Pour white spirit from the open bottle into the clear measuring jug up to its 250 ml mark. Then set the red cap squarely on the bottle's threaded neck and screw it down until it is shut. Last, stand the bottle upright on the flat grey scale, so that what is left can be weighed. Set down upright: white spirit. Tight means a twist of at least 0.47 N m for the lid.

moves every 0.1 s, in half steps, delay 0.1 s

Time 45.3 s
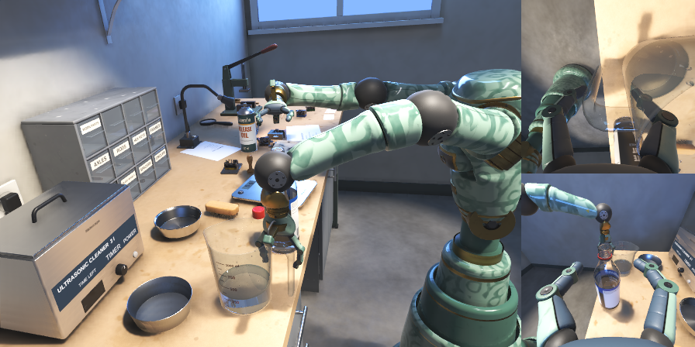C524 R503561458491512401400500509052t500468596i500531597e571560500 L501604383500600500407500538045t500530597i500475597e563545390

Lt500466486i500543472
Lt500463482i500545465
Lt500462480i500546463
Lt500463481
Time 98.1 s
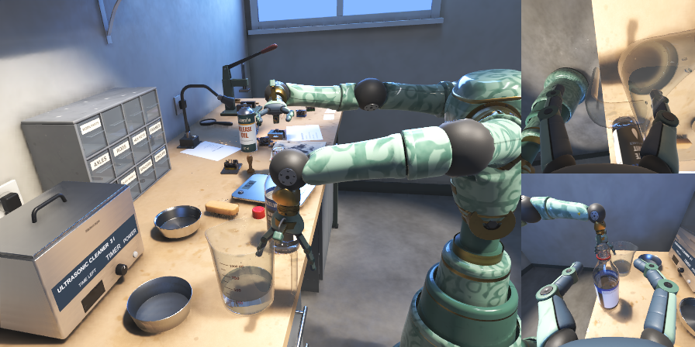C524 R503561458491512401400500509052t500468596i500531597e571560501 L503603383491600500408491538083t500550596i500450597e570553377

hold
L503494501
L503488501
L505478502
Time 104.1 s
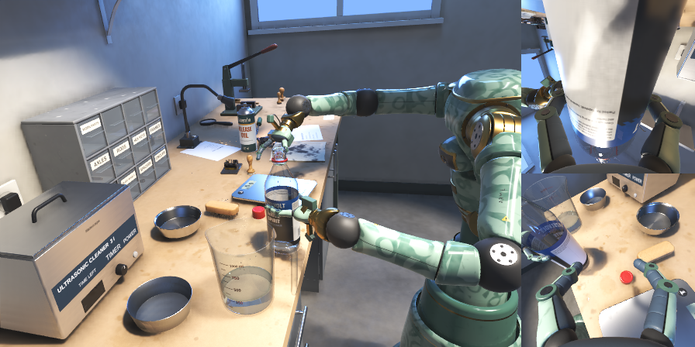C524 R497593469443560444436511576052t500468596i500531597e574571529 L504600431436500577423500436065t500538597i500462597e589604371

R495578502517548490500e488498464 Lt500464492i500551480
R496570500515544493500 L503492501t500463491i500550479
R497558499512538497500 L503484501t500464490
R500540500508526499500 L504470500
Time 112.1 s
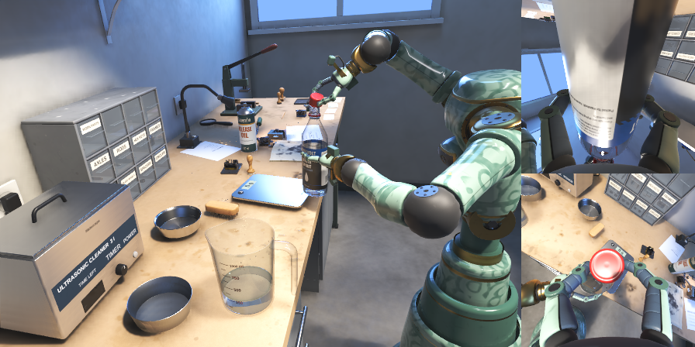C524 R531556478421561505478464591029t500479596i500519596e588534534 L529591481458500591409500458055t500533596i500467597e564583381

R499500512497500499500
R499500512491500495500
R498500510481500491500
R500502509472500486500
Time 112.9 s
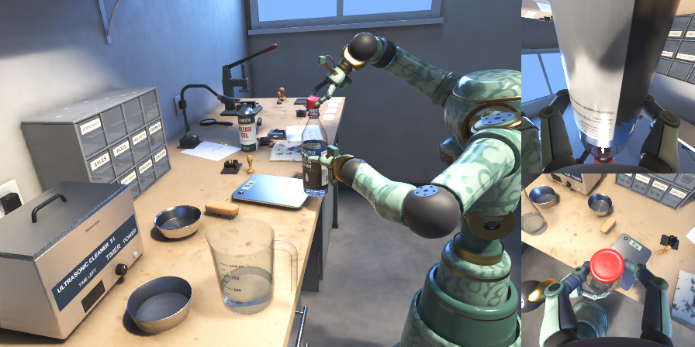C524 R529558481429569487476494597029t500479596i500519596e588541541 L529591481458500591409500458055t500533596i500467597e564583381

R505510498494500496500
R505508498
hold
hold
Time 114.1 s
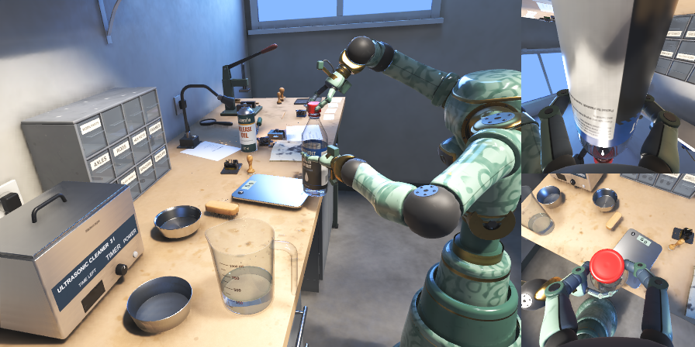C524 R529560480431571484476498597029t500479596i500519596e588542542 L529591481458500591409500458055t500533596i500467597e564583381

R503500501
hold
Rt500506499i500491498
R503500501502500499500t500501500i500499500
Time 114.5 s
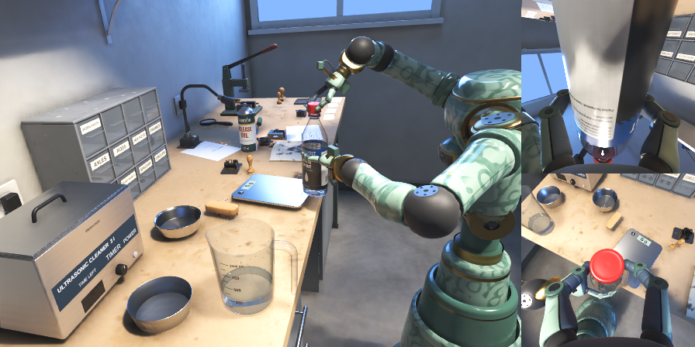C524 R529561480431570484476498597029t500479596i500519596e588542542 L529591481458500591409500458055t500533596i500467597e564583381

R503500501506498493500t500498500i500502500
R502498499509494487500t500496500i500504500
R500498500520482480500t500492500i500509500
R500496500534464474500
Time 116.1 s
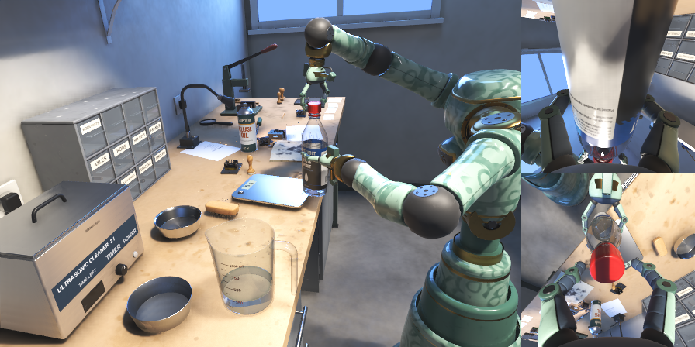C524 R529560480494600500428496431046t500471597i500529597e578540516 L529591480458500591409500458055t500533596i500467597e564582381

R503500503507396492500
R503496503502396495500e499500487
R503500501502396495500
R503500501501396497500e503496492
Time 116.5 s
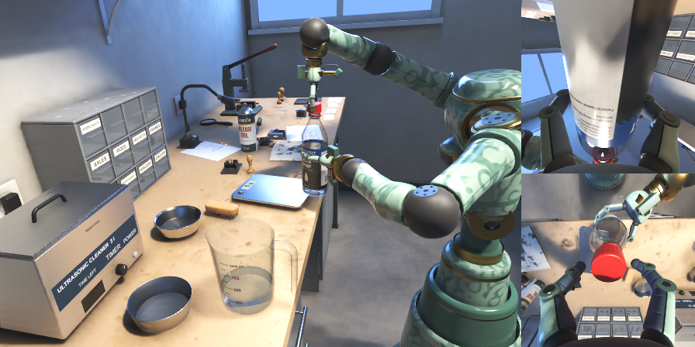C524 R529560480499600502497502400046t500471597i500529597e578539513 L529591480458500591409500458055t500533596i500467597e564582381

R504500500502396499500
R505498502502398499500
R503498503501402497500
R503498503499412498500e498504496
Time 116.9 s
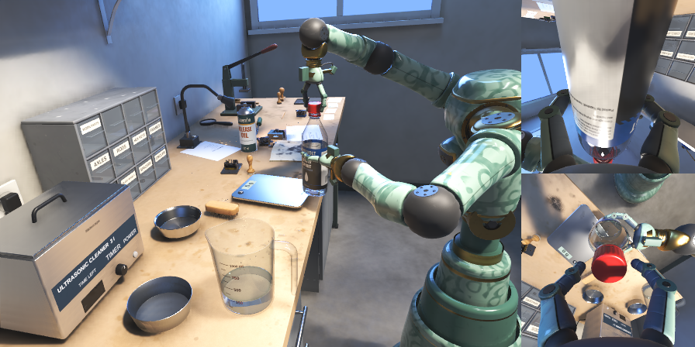C524 R529560480499600502567502426046t500471597i500529597e578540513 L529591481458500591409500458055t500533596i500467597e564582381

R505500502500430500500e502494499
R505498502500452500500
R505498502500472500500
hold
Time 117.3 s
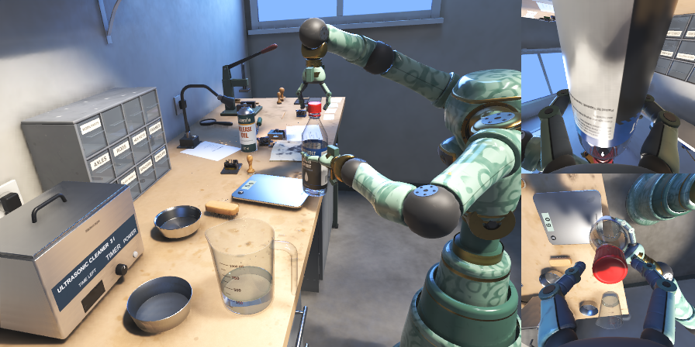C524 R529560480499600502592502462046t500471597i500529597e578539514 L529591480458500591409500458055t500533596i500467597e564582381

R503500503500498500500
hold
hold
Rt500505500i500495500
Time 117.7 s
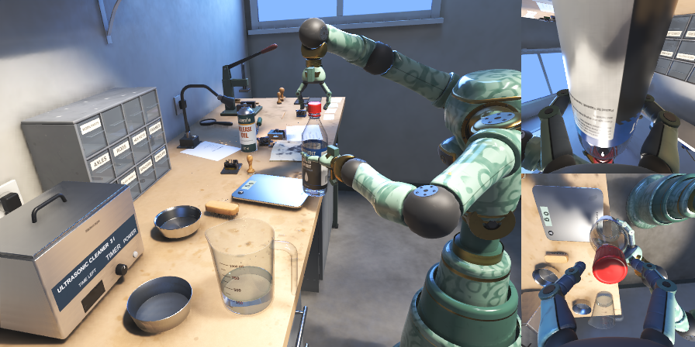C524 R529560480499600502594501467046t500471597i500529597e578539514 L529591480458500591409500458055t500533596i500467597e564582381

hold
Rt500505500i500495500
Rt500505500i500495500
Rt500505500i500495500
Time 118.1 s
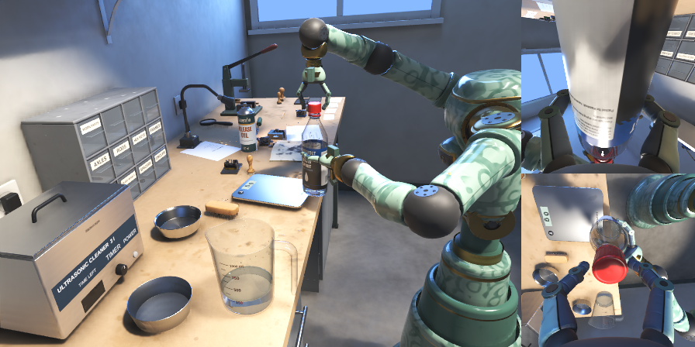C524 R529560480499600502594501467036t500476597i500524597e578539514 L529591480458500591409500458055t500533596i500467597e564582381

Rt500505500i500495500
Rt500506500i500498500
Rt500514495i500480493
Rt500526487i500462478
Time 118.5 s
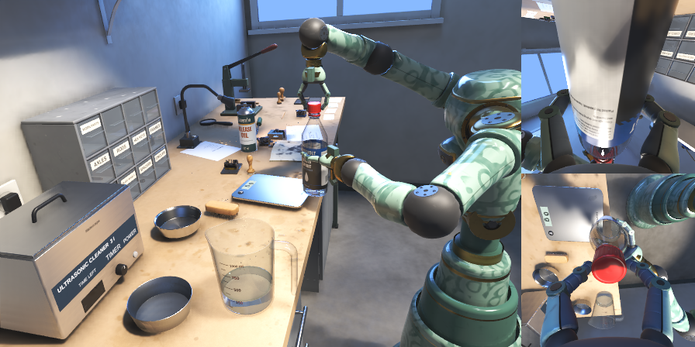C524 R529560480499600502594501467030t500481597i500522597e578539514 L529591480458500591409500458055t500533596i500467597e564582381

Rt500533476i500455461
Rt500532477i500456462
R505500502t500533477i500456461
Rt500532478
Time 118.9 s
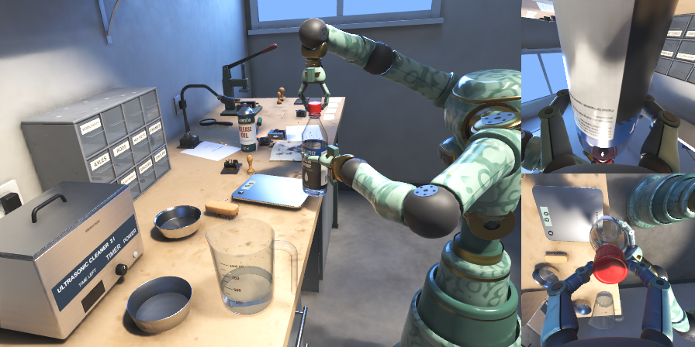C524 R529560480499600502594501467026t500483595i500521596e578539514 L529591481458500591409500458055t500533596i500467597e564582381

Rt500531479
hold
hold
R505498502500506500500
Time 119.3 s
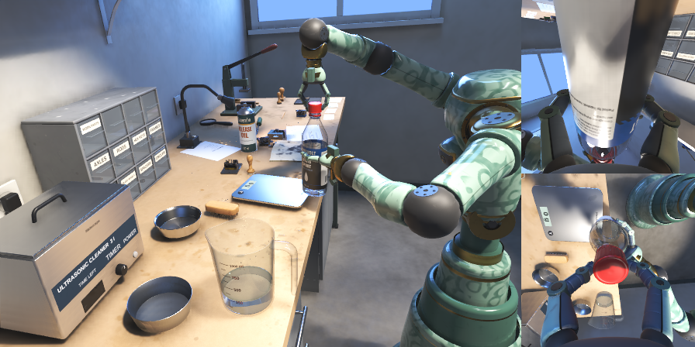C524 R529561480499600502594501467026t500483595i500521596e578539514 L529591481458500591409500458055t500532596i500467597e564582381

R505498502500520500500
R505498502501540502500e502494495
R503498501499564503500
R503498501499584503500
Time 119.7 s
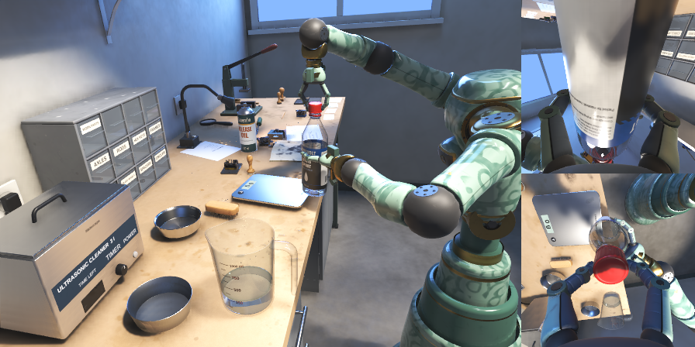C524 R529561480499600502585502447026t500483595i500521596e579538514 L529591481458500591409500458055t500532596i500467597e564582381

R505500502499598503500
R505500502499604503500e503492497
R503498503499606503500
R503498503499608503500
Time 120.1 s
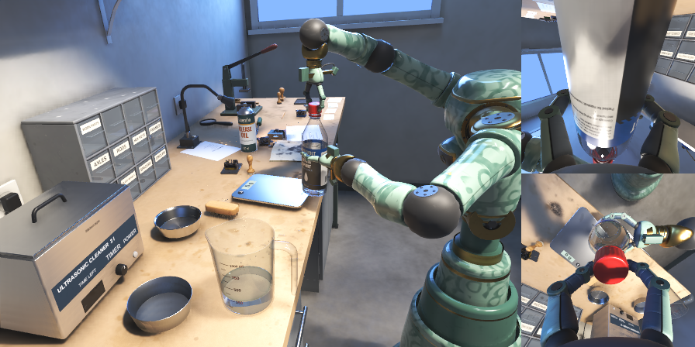C524 R529561480499600502527502404026t500483595i500521596e579537514 L529591481458500591409500458055t500533596i500467597e564582381

R505500502499608503500e504494494
R505500502499606503500
R503498501497606503500
R503498501497608503500e503492492
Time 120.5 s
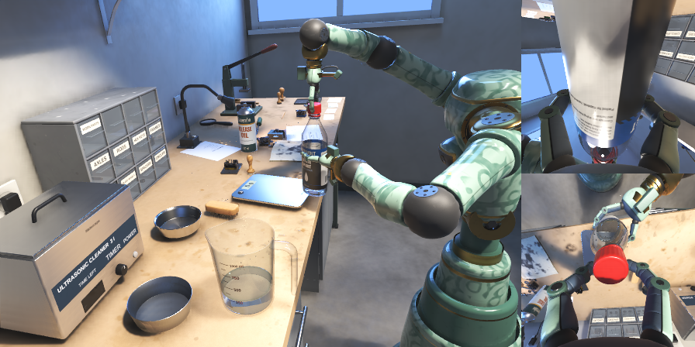C524 R529561480499600502459502409026t500483595i500521596e580535513 L529591481458500591409500458055t500533596i500467597e564583381

R503500503498608501500
R505500502499606503500
R504500500499606503500
R503500501499608503500e504492489
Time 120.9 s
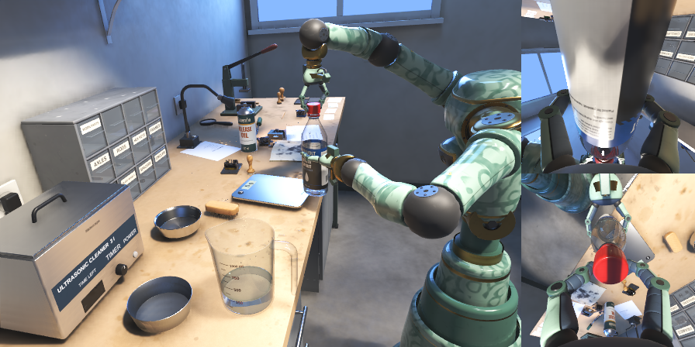C524 R529561480499600502403499476026t500483595i500521596e581533513 L529591480458500591409501458055t500533596i500467597e564583381

R503500501499608503500
R505498502499606503500
R503500503499606503500e505492491
R503500503499604503500
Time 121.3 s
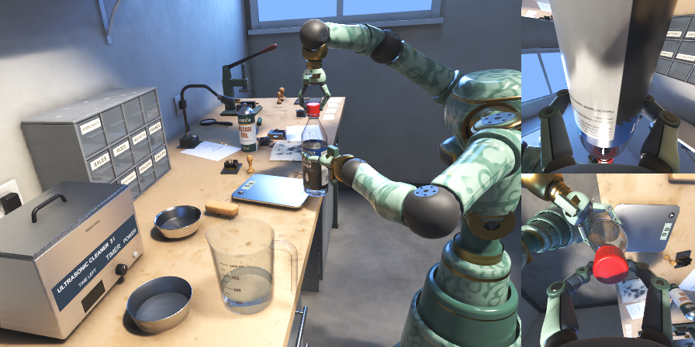C524 R529561480499600502415498553026t500483595i500521596e583531511 L529591480458500591409501458055t500533596i500467597e564583381

R505498502499600503500
R503498501499592503500
R503500501499580503500e503496488
R505500502498566501500
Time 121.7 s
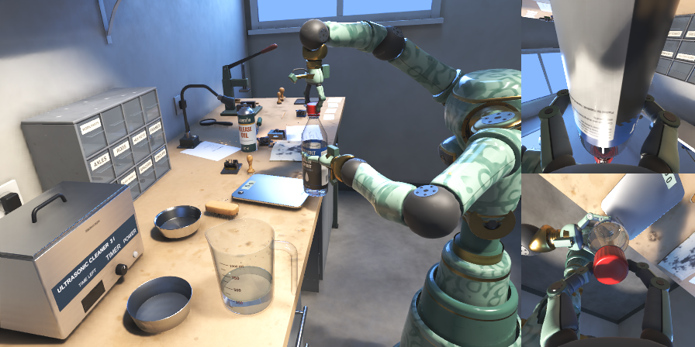C524 R529561480499600502471498596026t500483595i500521596e584529510 L529591481458500591409500458055t500533596i500467597e564583381

R505498502498552501500
R503498503499540503500
R503500503501528502500
R503500503500516500500
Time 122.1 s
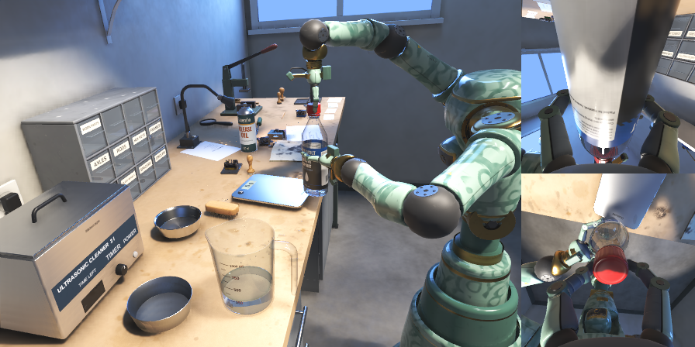C524 R529561480499600502507498600026t500483595i500521596e585528510 L529591481458500591409500458055t500533596i500467597e564583381

hold
Li500547479
hold
hold
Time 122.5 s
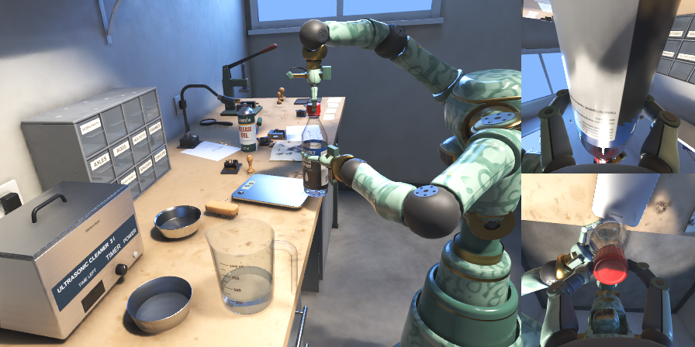C524 R529561480499600502510498599026t500483595i500521596e585528510 L529591481458500591409500458055t500533596i500467597e564583381

hold
L503498501500496500500
R505498502
hold
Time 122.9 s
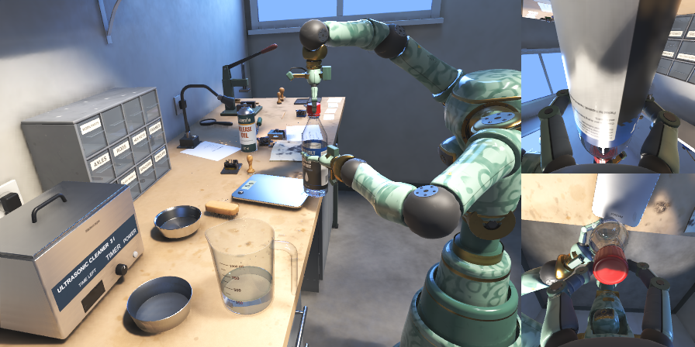C524 R529561480499600502510498599026t500483595i500521596e585528510 L529591481458500591409500458055t500533596i500467597e564582381

hold
hold
R503498503500492500500t500521490i500466482
R503498503500482500500t500504499i500493499
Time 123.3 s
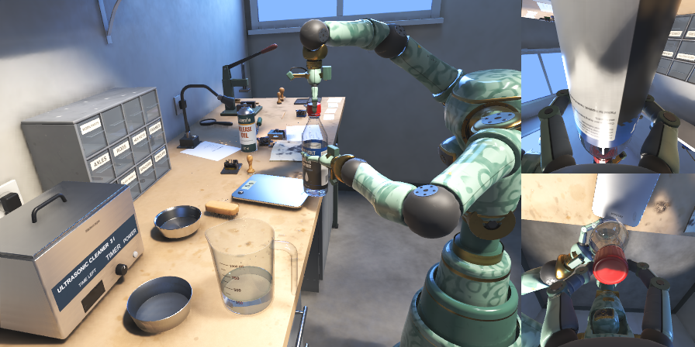C524 R529561480499600502509498600027t500483595i500521596e585528510 L529591481458500591409500458055t500533596i500467597e564582381

R503500503500482500500t500499500i500502500
R505500502500488500500t500497500i500504500
R505500502495492504500t500492500i500507500
R505500502489490509500t500479500i500518500
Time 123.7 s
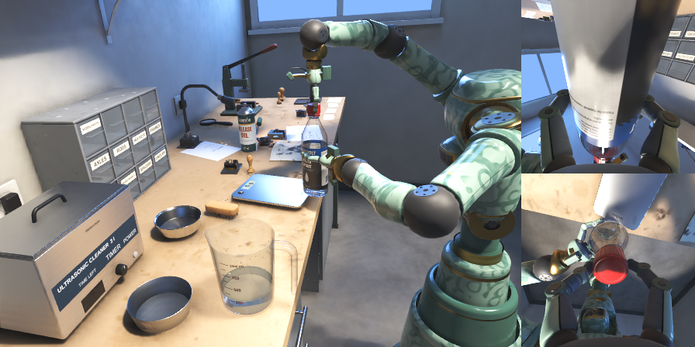C524 R529561480499600501497499600033t500480596i500524597e585528511 L529591480457500590410500457055t500533596i500467597e564582381

R504500505482484519500t500482500i500514500e516488541
R504504505475480527500t500489500 L503498503500502500500
R503506503467474539500i500502499
R503510501462468548500
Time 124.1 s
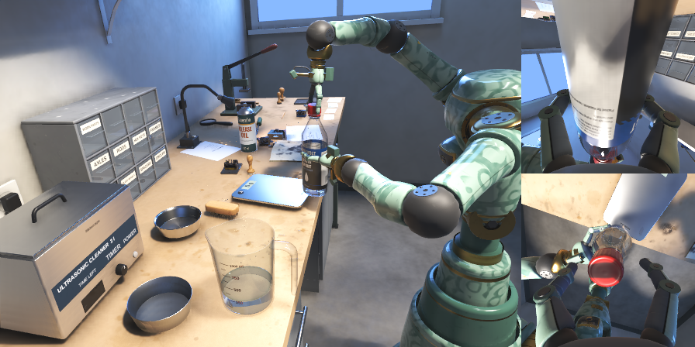C524 R529562480486598488486510599065t500462596i500538597e588526520 L529591481458500591409500458055t500533596i500467597e564582381

R500510500461466555500
R497510497464468560500
R494510492465470564500e520538568
R491508489466472566500e513540553
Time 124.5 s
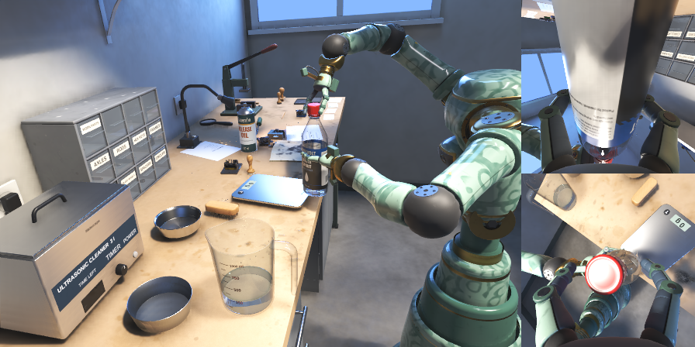C524 R527564479453575453452523585066t500461596i500538596e596532543 L529591481458500591409500458055t500533596i500467597e564583381

R487504486471478566500
R487500482472482565500e502496499
R492498482476484555500e506446455
R496494486482488543500e500448447
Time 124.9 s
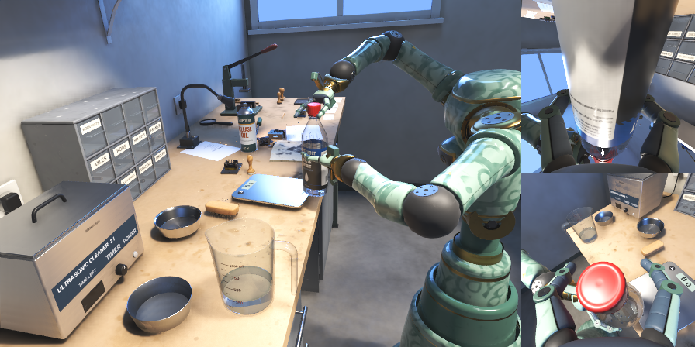C524 R524565476436535432430511571066t500461596i500538596e598530543 L529591481458500591409500458055t500533596i500467597e564583381

R495490494487496534500e489486472
R495494498491500524500e487510495
R498496501495500513500
L503496501
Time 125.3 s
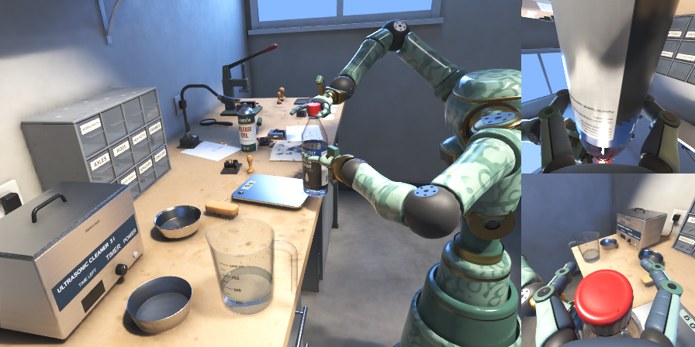C524 R522564474433516428427501568066t500461596i500538596e597528539 L529591481458500591409500458055t500533596i500467597e564583381

hold
hold
hold
hold
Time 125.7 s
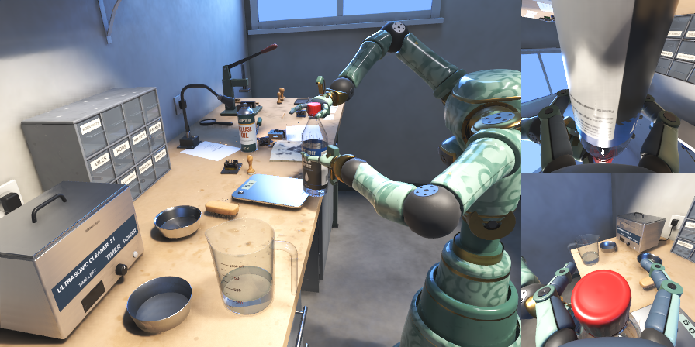C524 R522563474433514428427500568066t500461596i500538596e597528539 L529591481458500591409500458055t500533596i500467597e564583381

R504498498
hold
R504498498
hold
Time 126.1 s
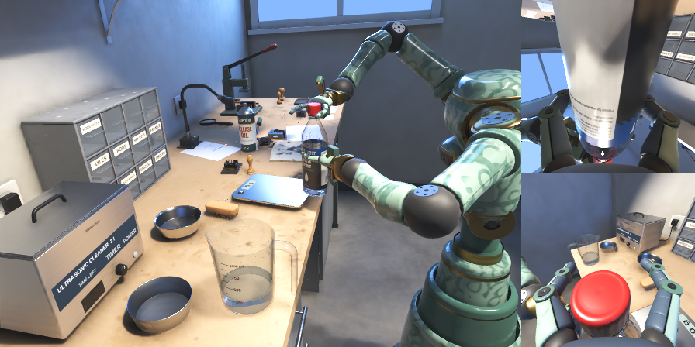C524 R522563474433514428427500568066t500461596i500538596e597528539 L529591481458500591409500458055t500533596i500467597e564583381

hold
Ri500497500
Ri500483500
Ri500471500
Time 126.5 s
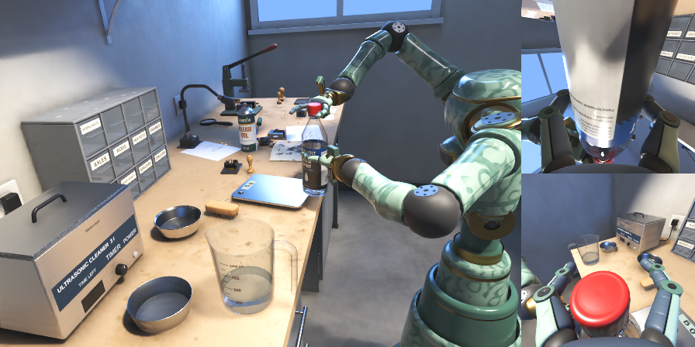C524 R522563474433514428427500568065t500461596i500538596e597528539 L529591481458500591409500458055t500533596i500467597e564583381

Ri500462492
Ri500463480
Ri500472477
Ri500485478
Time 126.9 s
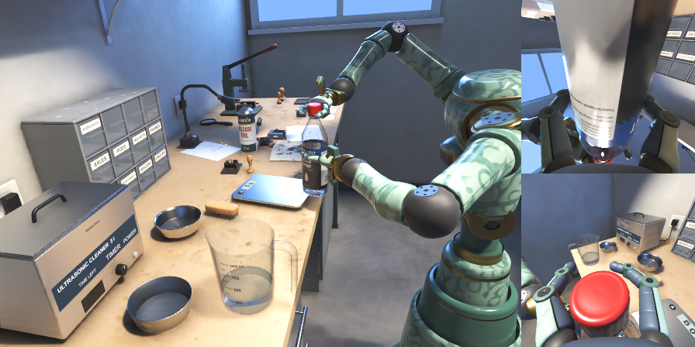C524 R522563474433514428427500568023t500461596i500495586e597528539 L529591481458500591409500458055t500533596i500467597e564583381

Ri500494483
Ri500499485
Ri500502482
Ri500502481
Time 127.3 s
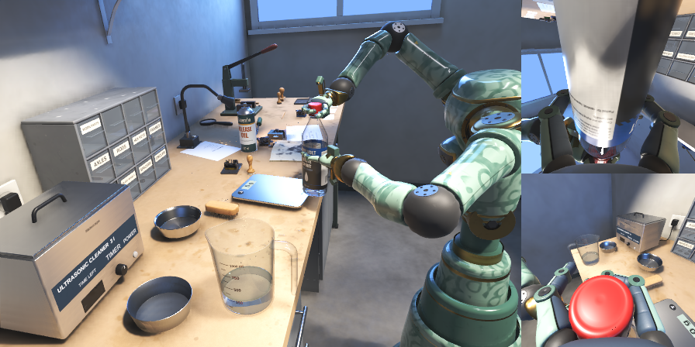C524 R522563474433514428427500568014t500461596i500487569e597528539 L529591481458500591409500458055t500532596i500467597e564583381

Ri500503481
Rt500502500i500503480
Rt500517500i500502479
Rt500530499i500502478
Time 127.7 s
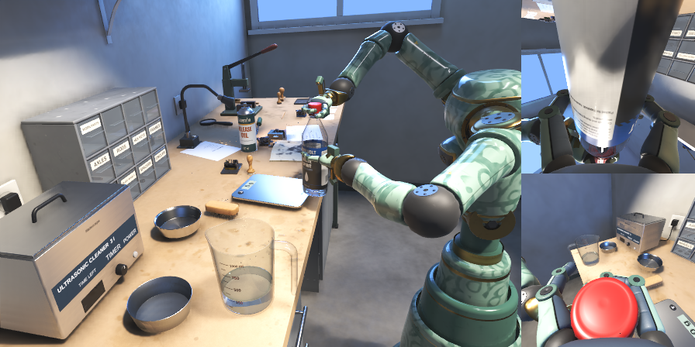C524 R522563474432514428427500568013t500463596i500487565e596528539 L529591481458500591409499458055t500532596i500467597e564582381

Rt500534496i500502478
Rt500532490i500502478
Rt500529482
Rt500526479
